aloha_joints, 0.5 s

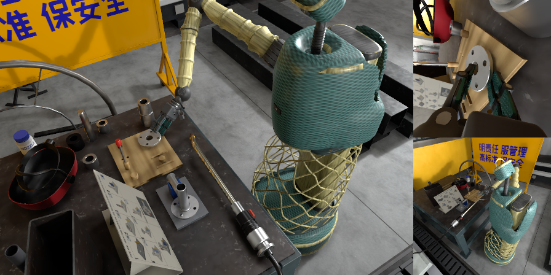R joints 128 60 16 126 -11 29 26, 697 -322 53, 76 30 -57, -53 -20 -82, 40. Torso joints 607. Base. Camera 852 954 1226, -22 -67 -71, -93 37 -6
[2.238, 1.052, 0.278, 2.207, -0.193, 0.509, 0.445, 0.36, 0.607, 0.000, 0.000, 0.000]

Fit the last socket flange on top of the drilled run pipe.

[1.973, 1.236, 0.519, 2.202, -0.602, 0.619, 0.580, 0.36, 0.607, 0.000, 0.000, 0.001]
